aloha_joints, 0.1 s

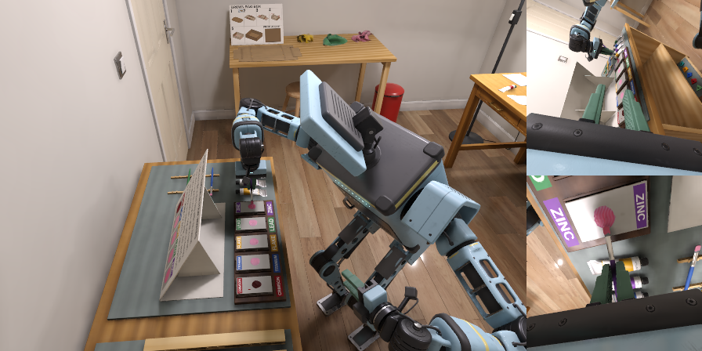R joints 139 71 -92 134 -79 105 4, 366 -328 90, -9 -16 -98, 87 -49 1, 8. L joints 70 72 -24 114 -29 71 -149, 416 231 192, -13 -97 -21, -12 22 -97, 28. Torso joints 258. Base. Camera 887 565 972, -42 -65 -63, -83 55 -1
[1.223, 1.250, -0.419, 1.994, -0.502, 1.239, -2.605, 0.26, 2.427, 1.232, -1.600, 2.344, -1.382, 1.837, 0.061, 0.07, 0.258, 0.000, 0.000, 0.000]

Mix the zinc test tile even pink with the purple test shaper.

[1.224, 1.249, -0.419, 1.994, -0.503, 1.240, -2.604, 0.26, 2.415, 1.170, -1.594, 2.339, -1.371, 1.826, 0.117, 0.06, 0.258, 0.000, 0.000, 0.000]
